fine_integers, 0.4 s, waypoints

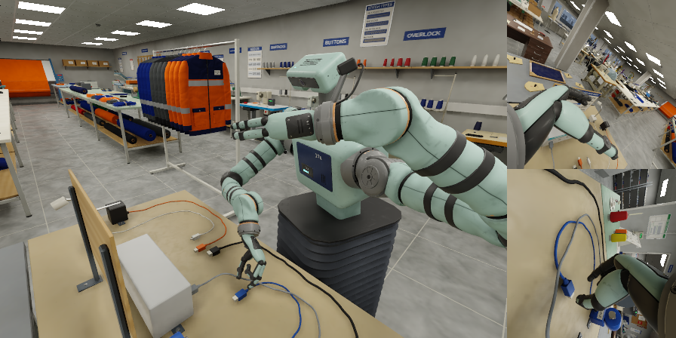R 449 171 51, 56 19 -80, -31 95 0, 18, tips 13 18 105, 13 61 106, 6 36 62. L 443 229 482, 5 -99 -16, -99 -8 15, 81, tips 13 10 103, 18 -89 104, 3 -89 105. Base. Camera 640 636 565, -38 -85 -36, -91 41 1
44862,17060,5132,-3957,24790,1305,1780,1273,1805,10465,1316,6069,10567,557,3622,6226,44332,22878,48168,14457,-11718,10579,8060,1270,1028,10333,1783,-8897,10428,342,-8946,10526,0,0,0

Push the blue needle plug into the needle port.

45751,17427,1463,-3960,24781,1323,1840,1243,1738,10491,1353,6096,10566,556,3626,6241,44346,22889,48166,14468,-11725,10570,8060,1268,1025,10334,1784,-8896,10429,342,-8945,10527,-4,2,1
